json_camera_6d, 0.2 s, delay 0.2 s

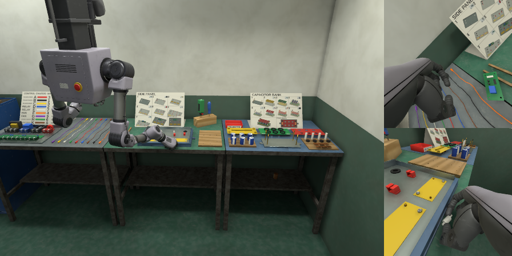R -147 140 1732, -3 62 78, 100 4 0, 7, tips 16 29 108, 22 58 109, 5 44 65, -12 41 58, -27 39 53. L -721 -171 1889, 0 92 40, -32 38 -87, 9, tips 15 -29 108, 22 -63 110, 5 -44 74, -11 -40 66, -27 -38 60. Base. Camera 1599, -1 -92 -40
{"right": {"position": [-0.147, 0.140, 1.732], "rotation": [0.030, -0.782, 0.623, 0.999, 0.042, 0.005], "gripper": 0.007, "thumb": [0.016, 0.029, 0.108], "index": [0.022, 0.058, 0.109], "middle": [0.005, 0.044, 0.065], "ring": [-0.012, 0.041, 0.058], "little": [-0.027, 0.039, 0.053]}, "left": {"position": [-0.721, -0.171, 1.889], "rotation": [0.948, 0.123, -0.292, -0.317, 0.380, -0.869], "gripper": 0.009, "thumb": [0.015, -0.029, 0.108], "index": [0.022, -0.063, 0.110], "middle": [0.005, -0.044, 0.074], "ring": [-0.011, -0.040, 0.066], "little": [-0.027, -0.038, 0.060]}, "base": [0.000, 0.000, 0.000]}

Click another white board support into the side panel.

{"right": {"position": [-0.147, 0.127, 1.726], "rotation": [0.030, -0.782, 0.623, 0.999, 0.041, 0.005], "gripper": 0.000, "thumb": [0.016, 0.032, 0.107], "index": [0.022, 0.055, 0.108], "middle": [0.005, 0.044, 0.066], "ring": [-0.012, 0.042, 0.059], "little": [-0.028, 0.039, 0.053]}, "left": {"position": [-0.721, -0.171, 1.889], "rotation": [0.948, 0.123, -0.292, -0.317, 0.380, -0.869], "gripper": 0.009, "thumb": [0.015, -0.030, 0.108], "index": [0.022, -0.063, 0.110], "middle": [0.005, -0.043, 0.073], "ring": [-0.011, -0.040, 0.065], "little": [-0.027, -0.038, 0.059]}, "base": [0.000, 0.000, 0.000]}
